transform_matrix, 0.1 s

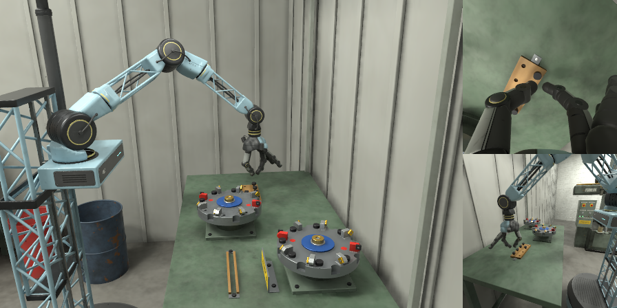R 751 375 943, 0 0 -100, 87 49 0, 8, tips 0 -17 176, 30 125 157, 0 15 178, -30 124 157. Base. Camera 631 -1371 1595, 0 95 -31, 100 -1 -3
matrix: -0.494 0.869 0.004 0.751 0.869 0.494 -0.001 0.375 -0.003 0.002 -1.000 0.943; gripper: 0.008; thumb: 0.000 -0.017 0.176; index: 0.030 0.125 0.157; middle: 0.000 0.015 0.178; ring: -0.030 0.124 0.157
base: 0.000 0.000 0.000

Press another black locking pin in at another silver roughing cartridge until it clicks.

matrix: -0.495 0.869 0.003 0.751 0.869 0.495 -0.002 0.374 -0.003 0.002 -1.000 0.944; gripper: 0.009; index: 0.030 0.124 0.157; middle: 0.000 0.015 0.179
